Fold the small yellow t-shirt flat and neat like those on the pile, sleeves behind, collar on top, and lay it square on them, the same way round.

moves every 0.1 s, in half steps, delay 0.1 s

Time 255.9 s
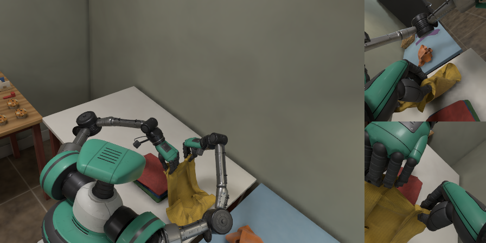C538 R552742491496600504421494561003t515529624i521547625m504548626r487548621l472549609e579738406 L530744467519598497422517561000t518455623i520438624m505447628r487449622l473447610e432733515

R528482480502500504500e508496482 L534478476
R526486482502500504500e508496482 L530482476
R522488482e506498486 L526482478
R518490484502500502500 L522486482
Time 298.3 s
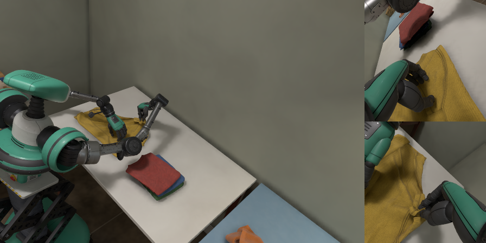C538 R489776594497600502421497561000t512539624i522549625m503551626r487547621l472549609e481755509 L456792560505600507421500561036t515479624i521427625m504427625r487426622l472424609e355753597

R500500502
hold
hold
hold
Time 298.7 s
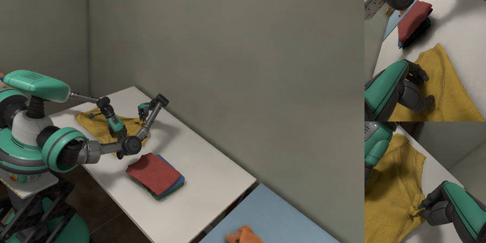C538 R489777595497600502421497562000t512539624i522549625m503551626r487547621l472549609e481755510 L456794561506600507421500561036t515479624i521427625m504427625r487426622l472424609e355754596

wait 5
L502492500
R500500498 L506484500
R500502498 L510478498
R498504498 L512478498
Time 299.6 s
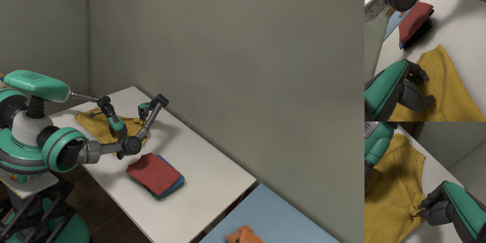C538 R489777595497600502421497562000t512539624i522549625m503551626r487547621l472549609e481755510 L457792561506600507421500561036t515479624i521427625m504427625r487426622l472424609e355754596

R498504496 L514484500
R498504496 L518492502
R498504496 L526498500
R500504498 L530500500
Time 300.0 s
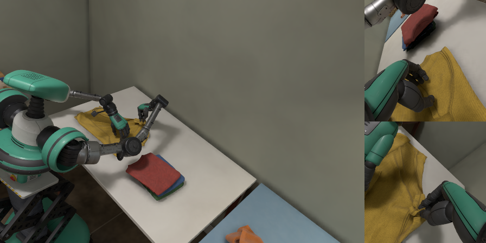C538 R489778594497600502421497561000t512539624i522549625m503551626r487547621l472549609e481756509 L460789561506600507421500561036t515479624i521427625m504427625r487426622l472424609e359752595

R500504498 L526500500
R498504496 L520502502
L516510502
R498502498 L512516498
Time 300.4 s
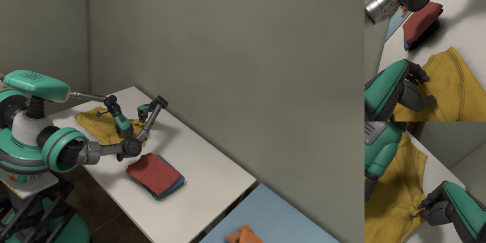C538 R489779594497600502421497562000t512539624i522549625m503551626r487547621l472549609e481757508 L466790561505600507421500561036t515479624i521427625m504427625r487426622l472424609e364752593

R498502498 L506520500
R498502498 L504518500
L502512500
hold
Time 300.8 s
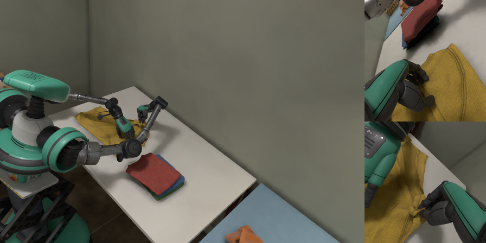C538 R489780593497600502421497562000t512539624i522549625m503551626r487547621l472549609e482758507 L467794561506600507421500561036t515479624i521427625m504427625r487426622l472424609e365754592

hold
R500500500
Lt500498500i500501500m500502500r500503500l500503500
Lt500496500i500504500m500504500r500506500l500505500
Ll500505500
Lt500497500i500504500m500504500r500506500l500505500
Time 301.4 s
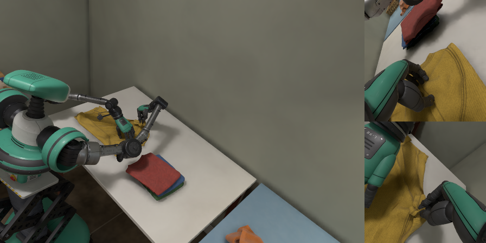C538 R489780593497600502421497562000t512539624i522549625m503551626r487547621l472549609e482758507 L467794561506600507421500561033t515477624i521429625m504429625r487429622l472427609e365754591

Lt500497500i500504500m500504500r500506500l500505500
Lm500504500r500506500l500505500
Lt500497500i500504500m500504500r500506500l500505500
Lt500497500i500504500m500504500r500506500l500505500
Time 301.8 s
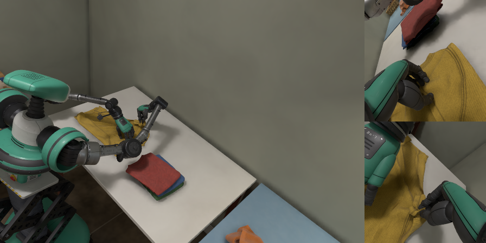C538 R489780593497600502421497562000t512539624i522549625m503551626r487547621l472549609e482758507 L467794561506600507421500561024t515473624i521434625m504434625r487437622l472433609e365754591

Lt500497500i500504500m500504500r500506500l500505500
Lt500496500i500504500m500504500r500506500l500505500
Li500504500m500504500r500506500l500505500
Lt499496500i500504500m500504500r500506500l500505500
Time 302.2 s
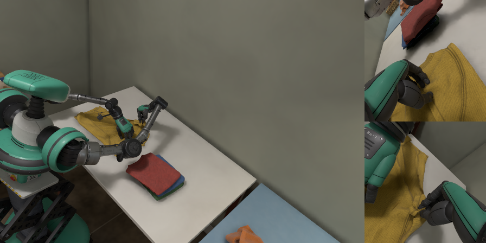C538 R489780593497600502421497562000t512539624i522549625m503551626r487547621l472549609e482758507 L467794561506600507421500561016t516470624i521439625m504440625r487444622l472440609e365754591

Lt499496500i500504500m500504500r500506499l500505500
Lt500496500i500504500m500504500r500505499l500506500
Lt500496500i500504500m500505500l500506500
Lt500496500i500505500m500505500
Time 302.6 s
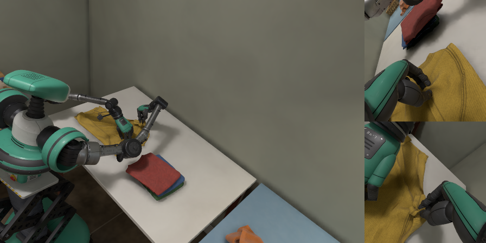C538 R489780593497600502421497562000t512539624i522549625m503551626r487547621l472549609e482758507 L467794561506600507421500561006t515465624i521443625m504445625r487452621l472446609e365754591

Lt500495500i500505500m500505500
Lt500495500i500505500m500505500
Lt500493500i500506499m500506500
Lt501490497m500504498
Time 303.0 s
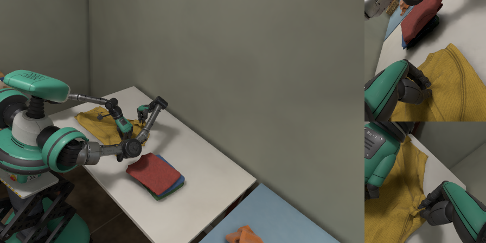C538 R489780593497600502421497562000t512539624i522549625m503551626r487547621l472549609e482758507 L467794561506600507421500561001t515464625i521447626m504448626r487453621l472451609e365754591

Lt503472489i498515494m501509495
Lt505458478i497523489m501514492
Lt506454474i498526487m501515492
Lm500516491
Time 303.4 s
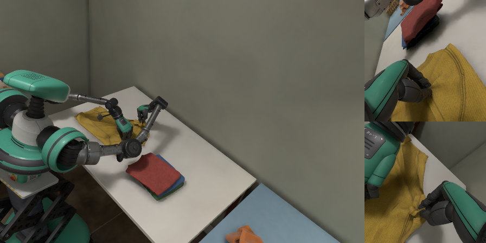C538 R489780593497600502421497562000t512539624i522549625m503551626r487547621l472549609e482758507 L467794561506600507421500561000t515463626i520448626m505449627r487453621l472451609e365754591

hold
hold
hold
hold
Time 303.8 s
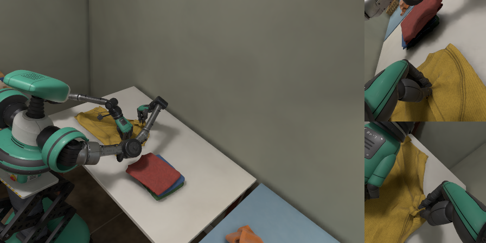C538 R489780593497600502421497562000t512539624i522549625m503551626r487547621l472549609e482758507 L467794561506600507421500561000t516461625i521448626m504453625r487453621l472451609e365754591

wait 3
L500500500
hold
L500498498
L500496498
L498488498e500488504
L496482496
L494480496
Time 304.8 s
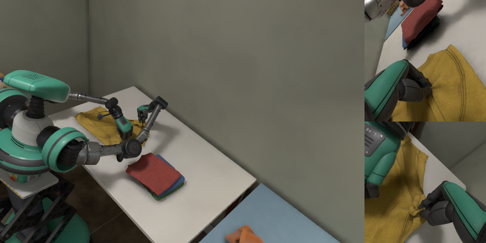C538 R489780593497600502421497562000t512539624i522549625m503551626r487547621l472549609e482758507 L467792561506600507421500561000t516461625i521448626m504454625r487453621l472451609e365753592

L494480496
L494478496
L494480494
L494480496
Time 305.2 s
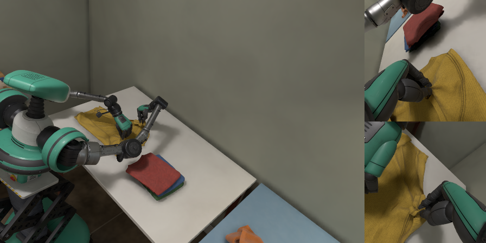C538 R489780593497600502421497562000t512539624i522549625m503551626r487547621l472549609e482758507 L466788560506600507421500561000t516461625i521448626m504454625r487453621l472451609e364751593

L494480496
L494480496
L494480496
hold
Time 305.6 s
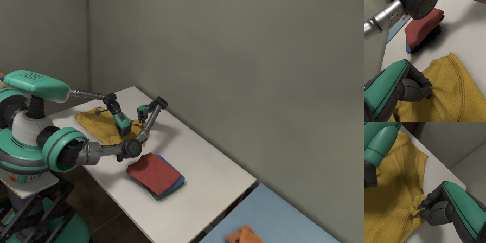C538 R489780593497600502421497562000t512539624i522549625m503551626r487547621l472549609e482758507 L465784559506600507421500561000t516461625i521448626m504454625r487453621l472451609e364749593

hold
L500500498
hold
L500498498
L496492496
L492486494500500502500
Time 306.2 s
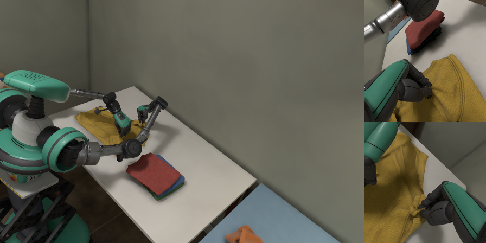C538 R489780593497600502421497562000t512539624i522549625m503551626r487547621l472549609e482758507 L464783559506600507421500561000t516461625i521448626m504454625r487453621l472451609e364749593

L490482492
L490482490
L490480490498500500500
L488476492498502502500
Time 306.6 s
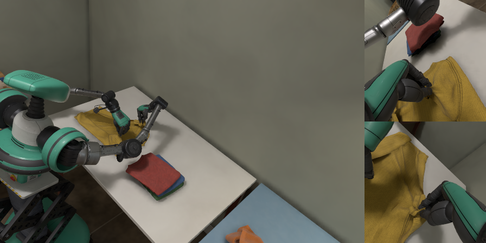C538 R489780593497600502421497562000t512539624i522549625m503551626r487547621l472549609e482758507 L462780557505600507421500561000t516461625i521448626m504454625r487453621l472451609e363747594

L488474494498500502500
L488474494498500502500
L486472494496500502500e494484504
L486470494
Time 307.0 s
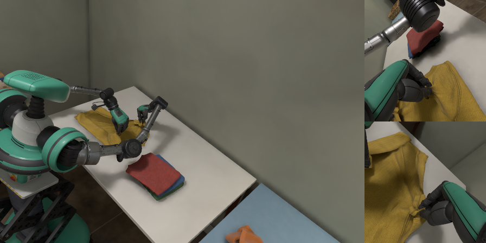C538 R489780593497600502421497562000t512539624i522549625m503551626r487547621l472549609e482758507 L460775556504600505421500561000t516461625i521448626m504454625r487453621l472451609e362746595

L486468498498500502500
L484468500
L490478506
L498494510
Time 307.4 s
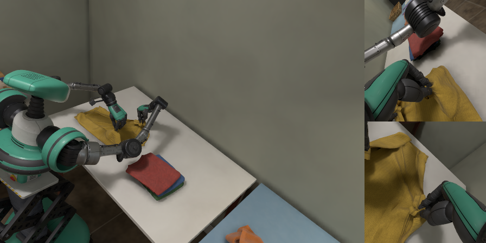C538 R489780593497600502421497562000t512539624i522549625m503551626r487547621l472549609e482758507 L457768555503600503421500562000t516461625i521448626m504454625r487453621l472451609e361742596

L508508518
L514516526502500498500
L520520530
L522522532504500498500
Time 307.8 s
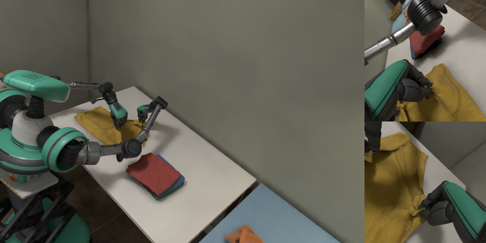C538 R489780593497600502421497562000t512539624i522549625m503551626r487547621l472549609e482758507 L458769559503600504421500562000t516461625i521448626m504454625r487453621l472451609e361743595

L522524528
L518524524502500498500
L514524520502500498500
L514526518
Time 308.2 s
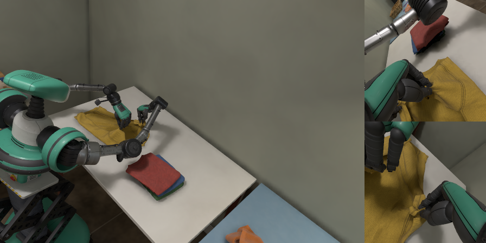C538 R489780593497600502421497562000t512539624i522549625m503551626r487547621l472549609e482758507 L463774565504600505421500562000t516461625i521448626m504454625r487453621l472451609e363745594

L512528516
L512530514502500498500
L510530512e502506498
L508528510
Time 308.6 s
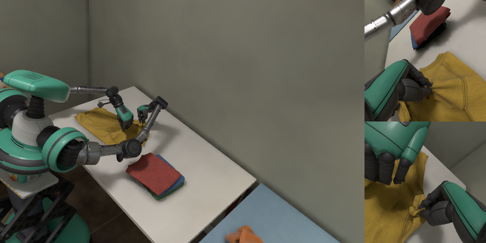C538 R489780593497600502421497562000t512539624i522549625m503551626r487547621l472549609e482758507 L466780568505600506421500562000t516461625i521448626m504454625r487453621l472451609e364748593

L506526510
L504528508
L504526506
L504522506
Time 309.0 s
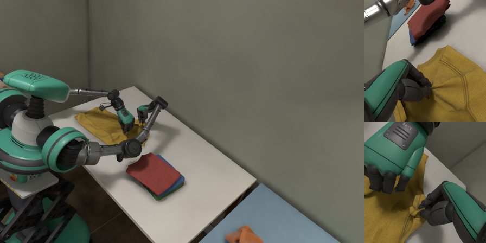C538 R489780593497600502421497562000t512539624i522549625m503551626r487547621l472549609e482758507 L467786571505600507421500562000t516461625i521448626m504454625r487453621l472451609e365750592

L502520504
L502518502
hold
L500502500
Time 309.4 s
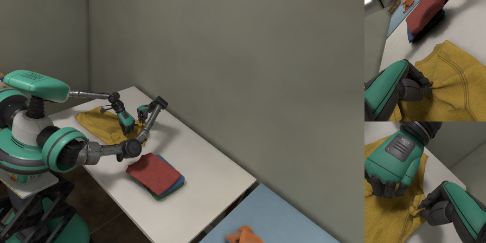C538 R489780593497600502421497562000t512539624i522549625m503551626r487547621l472549609e482758507 L468791572505600507421500562000t516461625i521448626m504454625r487453621l472451609e365752592

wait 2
L502500500t504461478i498523489m501507495r500497501l499498500
Lt501484492i499504498m500492500r500491501l498489502
L504500498t499512499i500482501m500479501r498474501l499477501
L504500498t499525500i500476499m500471502r499473500l500476500
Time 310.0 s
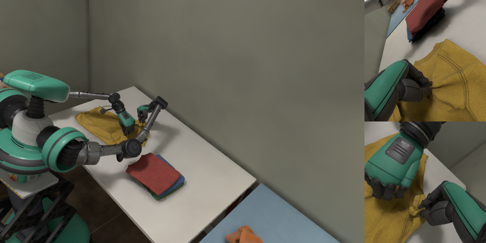C538 R489780593497600502421497562000t512539624i522549625m503551626r487547621l472549609e482758507 L469792572505600507421500562000t516459625i521446627m504451625r487449622l471447610e365752592

L504500500t500529501i500477498m500477500r501481499l501485499
Lt500516500i500489498m500488499l501491499
R500498498 L502498500t500504500m500497499l501495499
Lr500499500l501497499
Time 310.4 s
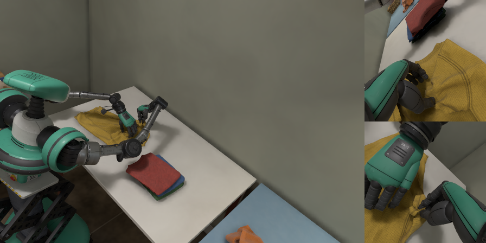C538 R489780593497600502421497562000t512539624i522549625m503551626r487547621l472549609e482758507 L469792572505600507421500562047t515485624i521422625m504422625r487423622l471423610e366752591

hold
hold
L498498500
R498498500 L498496500
L498494500
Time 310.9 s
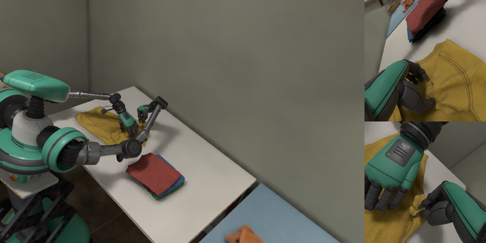C538 R489780593497600502421497562000t512539624i522549625m503551626r487547621l472549609e482758507 L470792572505600507421500562047t515484625i521422625m504422625r487422622l472420609e366752591

R498498498 L498492500
L498490500
L496488500
R498496498 L492482498500500498500
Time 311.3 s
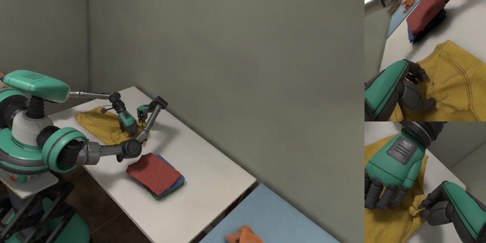C538 R488780593497600502421497562000t512539624i522549625m503551626r487547621l472549609e482758507 L469790572505600507421500562047t515484625i521422625m504422625r487422622l472420609e366752591

L490476494
R496492496498500502500 L486468490498500498500
R496488494496500504500 L484462488498500498500
R494482490496500504500 L482460488498500498500e482482512
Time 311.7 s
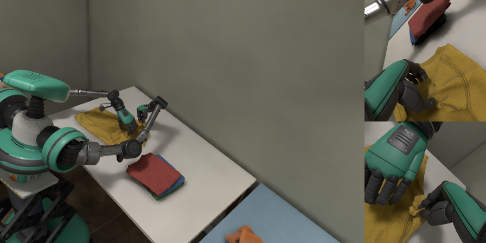C538 R488779593497600501421497562000t512539624i522549625m503551626r487547621l472549609e482758507 L467785571507600506421501562047t515484625i521422625m504422625r487422622l472420609e364750593

R490480486496500502500 L480462484498500498500
R490480484496500502500 L476464484498500498500
R488480482494498504500 L474466482498500498500
R488482482494500504500 L472468480496500498500
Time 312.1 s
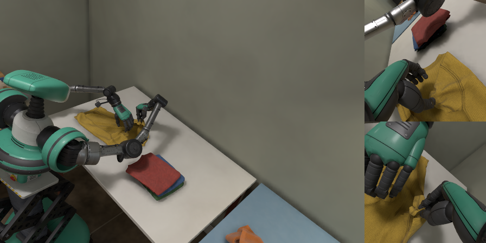C538 R486775590494600498421497562000t512539624i522549625m503551626r487547621l472549609e482757506 L463777568508600505421504562047t515484625i521422625m504422625r487422622l472420609e360747595

R488486482494500504500e508498488 L468468476496500498500
R486490480494500504500 L464468472496500498500
R486492480494500504500 L462466470496500496500
R486494478496500504500 L460466470
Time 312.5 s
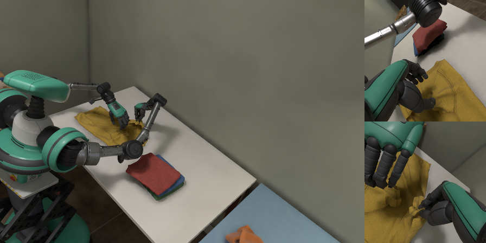C538 R483772586491599494421497561000t512539624i522549625m503551626r487547621l472549609e484757504 L456771563510599503421507561047t515484625i521422625m504422625r487422622l472420609e355746598

R484496476496500504500 L458470470496500498500e468490510
R482498474494500504500 L460472470496500498500e470490508
R482498474494500504500 L462474472496502496500e472494508
R482500476494500504500 L466480476
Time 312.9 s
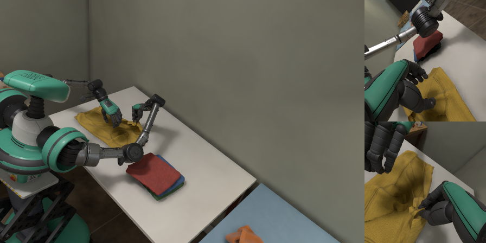C538 R480771581489599491421497562000t512539624i522549625m503551626r487547621l472549609e485759501 L447764557513599500421510561047t515484625i521422625m504422625r487422622l472420609e348745600

R482502476496500504500 L470484480496500498500
R480506476 L476484484
R478512474498498502500 L480488486498500498500
R480516474496500502500 L482492488498500498500
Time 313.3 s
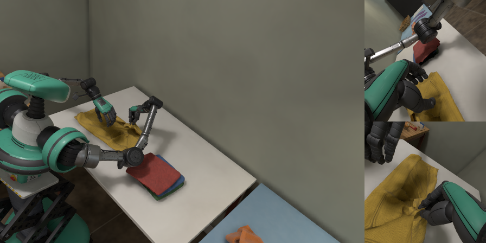C538 R475772576486598488421496562000t512539624i522549625m503551626r487547621l472549609e486762497 L441760553515599498422513561047t515484625i521422625m504422625r487422622l472420609e343744602

R482518474496500502500 L484496490
R482520478 L486496492
R484520480 L488494492498500500500
R486518482 L488494492
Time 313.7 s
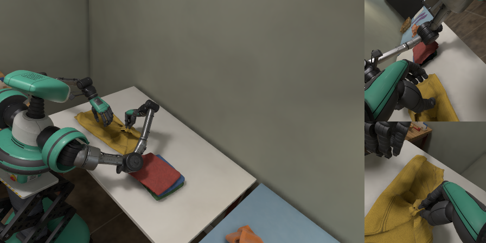C538 R471776571485598486421497561000t512539624i522549625m503551626r487547621l472549609e486766491 L437759551516599497422515561047t515484625i521422625m504422625r487422622l472420609e341745602

R486516484 L488494494
R488516486502500500500 L490496494500500498500
R490518486 L492496494
R490518488502500498500 L492498496
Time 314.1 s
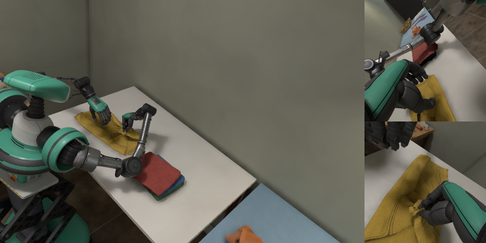C538 R468780567485598487421497561000t512539624i522549625m503551626r487547621l472549609e486769487 L435758549517599496422516561047t515484625i521422625m504422625r487422622l472420609e339745602

R492518490504500498500 L494498496498500500500
R492516490504500498500 L494498496
R494514490502500498500 L494498498
R494516492502500498500 L496498498500500498500
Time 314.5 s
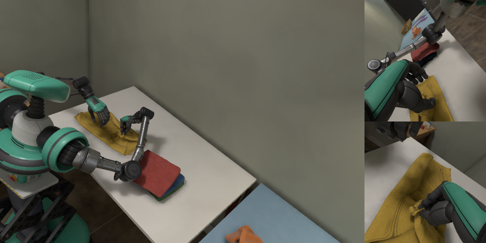C538 R466784565487599489421496561000t512539624i522549625m503551626r487547621l472549609e486771483 L434758548517598495422516560047t515484625i521422625m504422625r487422622l472420609e338745603

R496514494 L498498500
R496514496502500498500 L498498500
R496512496
hold
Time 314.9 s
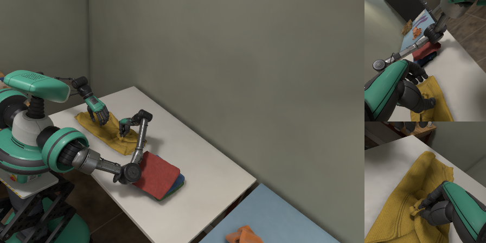C538 R465787564488599490421497561000t512539624i522549625m503551626r487547621l472549609e486772480 L433757548518598495422517560047t515484625i521422625m504422625r487422622l472420609e337745603

R500502498
hold
hold
hold
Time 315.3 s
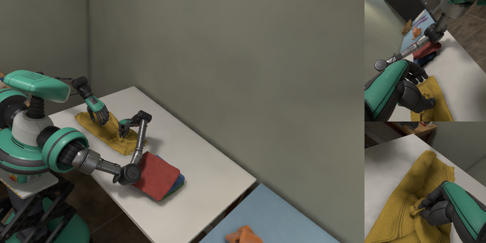C538 R465788563489599490421497561000t512539624i522549625m503551626r487547621l472549609e486773479 L433757548518598495422517560047t515484625i521422625m504422625r487422622l472420609e337745603

hold
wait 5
R498502500502500500500t508539478i496477488m502488494r500501500l500500501
R496502498t506524488i498490495m502498497r499509502l498508502
R494502498502500498500t503496499i500514501m502515500r499521502l498520502
